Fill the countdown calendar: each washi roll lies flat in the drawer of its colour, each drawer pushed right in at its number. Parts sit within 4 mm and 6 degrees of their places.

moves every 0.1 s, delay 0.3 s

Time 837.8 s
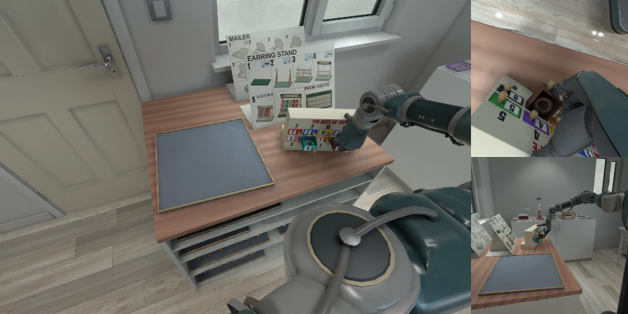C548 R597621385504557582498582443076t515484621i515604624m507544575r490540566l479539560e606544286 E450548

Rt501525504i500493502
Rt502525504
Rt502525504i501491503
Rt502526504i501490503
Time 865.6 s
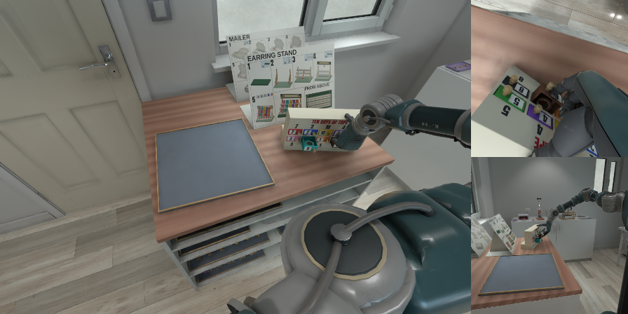C548 R597620387504544590498590456067t515490624i515600625m506543574r490540565l479539559e606539285 E450548

R499505501503499499500t500528503
R499505501503499499500
Rt500527503
R499504501501500500500
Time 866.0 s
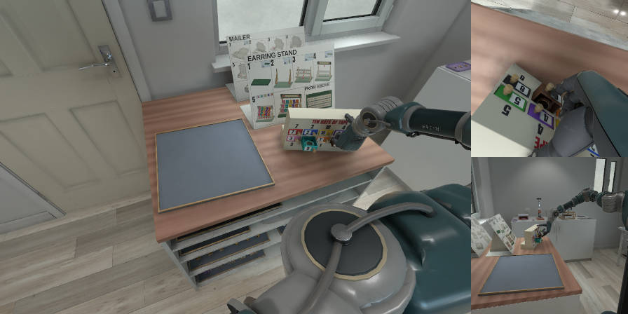C548 R597621388504541591498591459066t515490624i515599626m506543574r490540565l479539559e606539284 E450548

Ri500488502
R499504500
Rt499526503i500489502
R498504500501500499500
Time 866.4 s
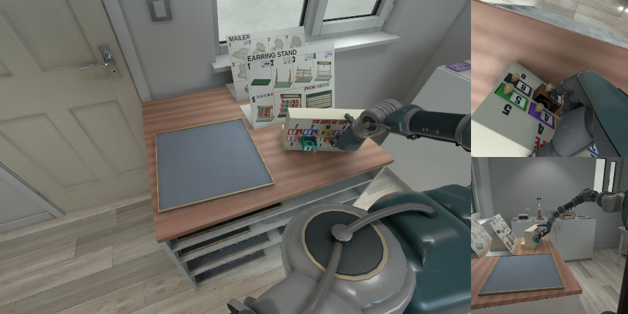C548 R597621388503539592499592461065t515490624i515598626m506543574r490540565l479539559e606539284 E450548

R498504501502500499500
R499505501503500499500i501490502
R499505501504500500500
R499505501503500500500t499525503
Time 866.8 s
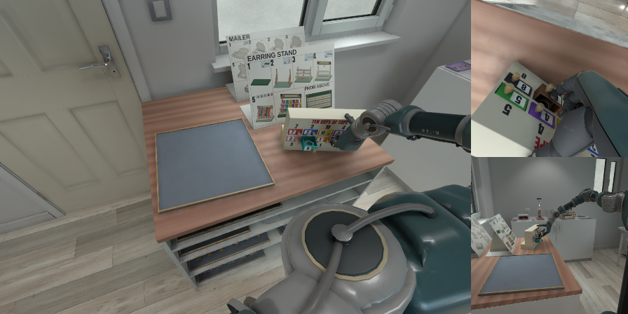C548 R597621388503537593499593463065t515490624i515598626m506543574r490540565l479539559e606539284 E450548

Ri501491501
R498504501501500499500i501492501
Ri501493501
hold
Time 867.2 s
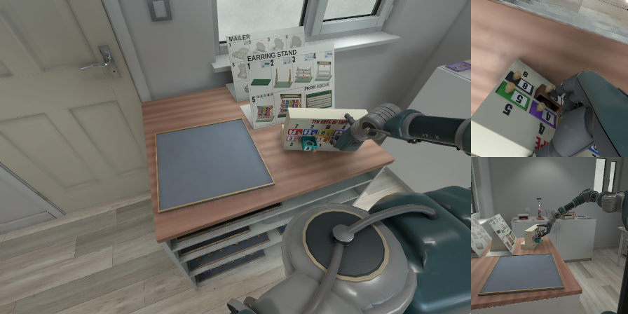C548 R597621389503534594499594467065t514490624i515597626m506543574r490540565l479539559e607540283 E450548

Ri501493501
Ri500494501
R499504501502500500500
R499505501504500499500
R499505502504500499500i501494502
R498505502504500499500i501495502
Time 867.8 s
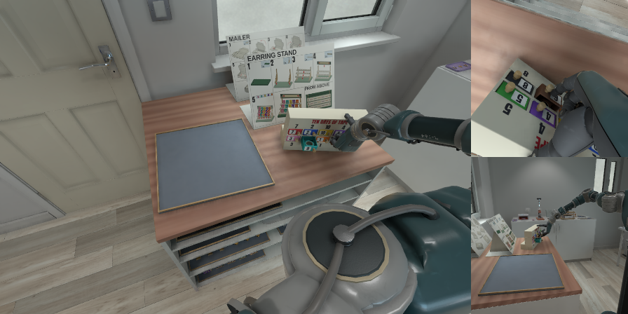C548 R597621389504533594499595467065t515491624i515598626m506543574r490540565l479539559e607540283 E450548

R498505502504500499500
R499505502504500500500t500524503
R499505502504500500500
R499505502505500499500i501497500
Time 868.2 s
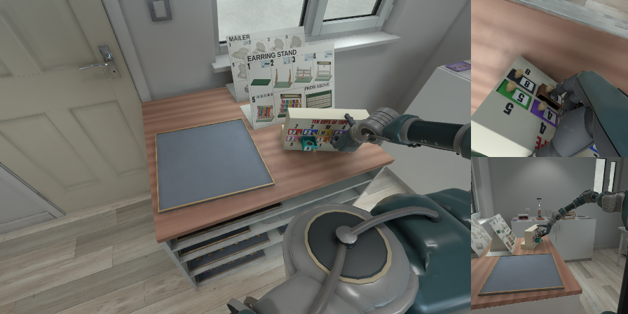C548 R597621390504527596499596473065t514491624i515598626m506543574r490540565l479539559e607542282 E450548

R499505502505500499500
R499505502504500499500
Ri500500499
Ri500501499
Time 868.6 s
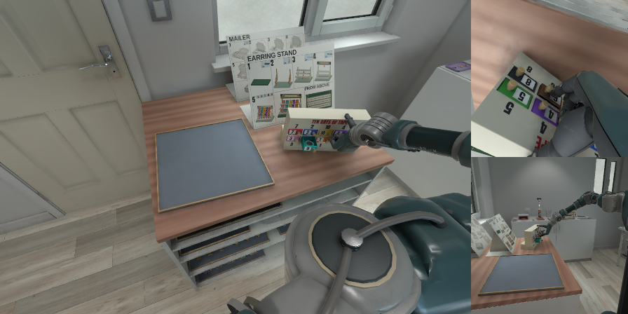C548 R597621390504522598499598478064t515491624i515597626m506543574r490540565l479539559e608546281 E450548

R499504500i500502498
Ri500504497
R499504499t499523503i500505497
R499503496498500500500
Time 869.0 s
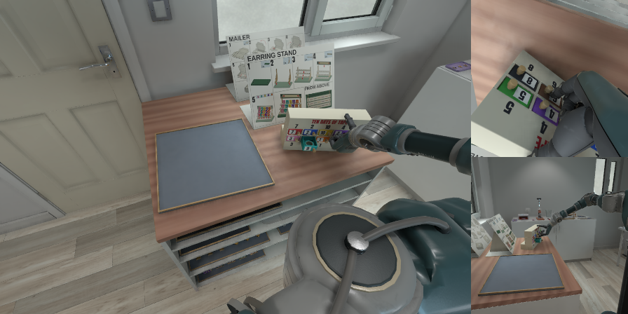C548 R597622391504518598500598482063t515491624i515595627m506543574r490540565l479539559e609549280 E450548

R499499495495500500500t498520504i500505500
R499492496493500499500t498517503i500502501
R499487497493501499500t498515503
R499488499494500500500
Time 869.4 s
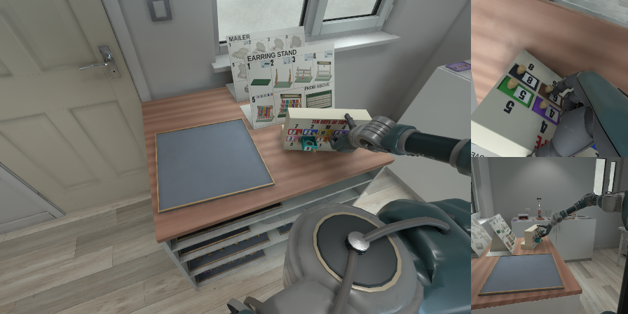C548 R597621391503518598499598482065t515492624i515601624m506543574r490540565l479539559e608548279 E450548

R498491499496500500500t499505500
R498495499498500500500t499500500
Rt500495499
Rt501488498
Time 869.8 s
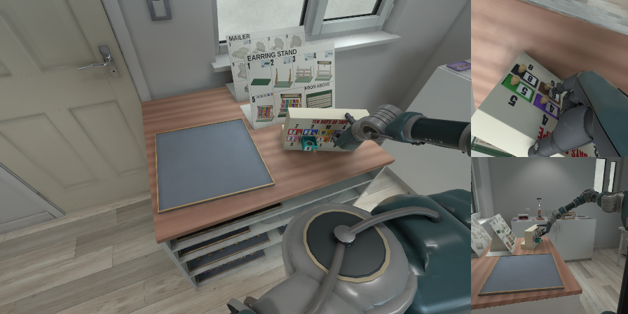C548 R597618389504527596499596473055t514503627i515603625m506543574r490540565l479539559e607539280 E450548

Rt502488497
R498499498
R498497495
R498495490t500498500
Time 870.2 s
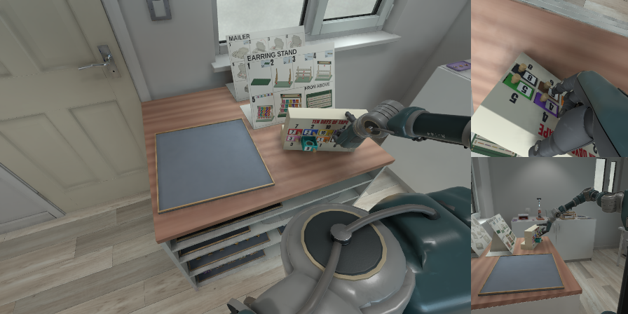C548 R597617389504529596499596471058t514500626i515603625m506543574r490540565l479539559e606538281 E450548

R498493484
R498492482499499499500
R497491483497497498500
R497491489495494497500t500507501i500493501
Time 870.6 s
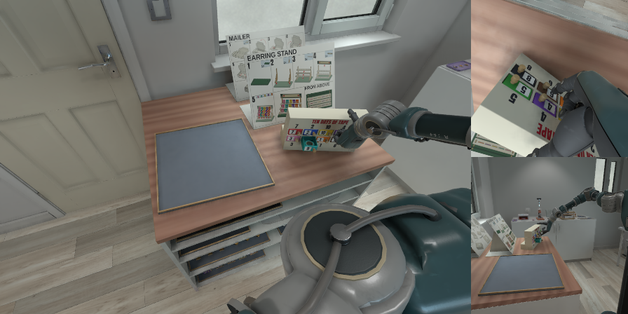C548 R597615387504529596499596471067t515492624i515603625m506543574r490540565l479539559e607537279 E450548

R495492496492490495500t500512501i500488501
R495494501490487493500t500512500i500487500
R493496503489486493500t500509500i500490500
R493498503489487492500t500509500i500489500
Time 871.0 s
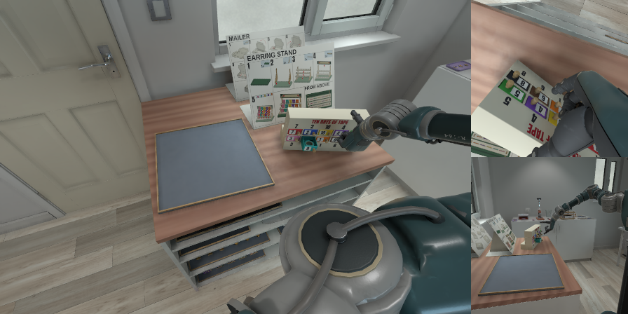C548 R596612381501533595503594467065t515493624i515601625m506543574r490540565l479539559e607532274 E450548

R493501502490487491500t500511500i500488500
R494503502490487490500t500509500i500489500
R494504502490487490500t500508500i500488500
R494504503491487489500t500509500i500492500
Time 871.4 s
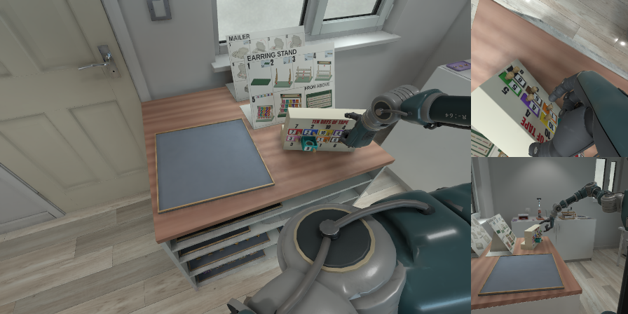C548 R593611381487547587519587455042t515507625i515585626m506543574r490540565l479539559e604528278 E450548

R495506503492487489500t500509500i500494500
R495506502493488488500t500501499i500496499
R496507502494488487500t501513497i502483496m500500498r500500499l500500499
R495507501494488487500t500504500i500499500m500501500r500500501l501500500e493502518
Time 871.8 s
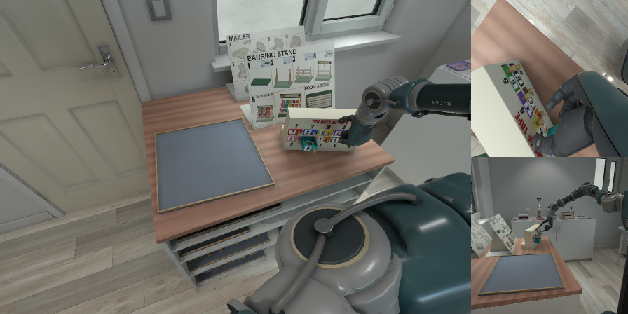C548 R591613381480561576541576450024t515518625i515570626m506543574r490540565l479539559e602527285 E450548

R496507501494488486500t500508499i500495499m500500499r499500500e494503516
R495507502495488486500t499498501i498507502m500500501r500500501l500500501
R495508502497489486500
R495509501498489486500i499505501
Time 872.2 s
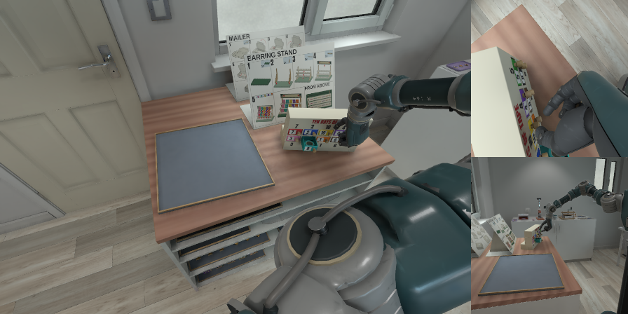C548 R590617382479572566562562452008t516529623i517559624m506544573r491540565l479539559e599526292 E450548

R496508500498489485500t500499500
R496509500499489484500
R496510500500489484500
R496510500502489485500
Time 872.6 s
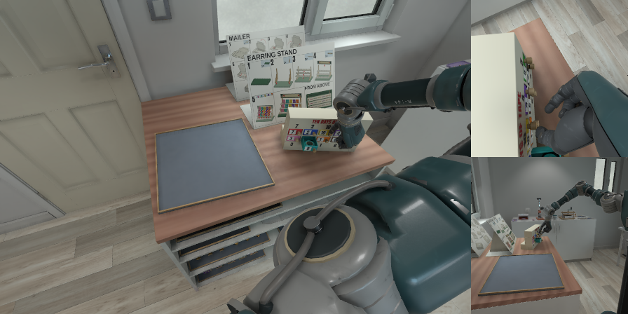C548 R589620382484580558581545461012t515527624i515565626m506544574r490540566l479539560e596526298 E450548

R496510499503489485500
R496510499504490485500
R496511499505490485500
R496510499506491487500
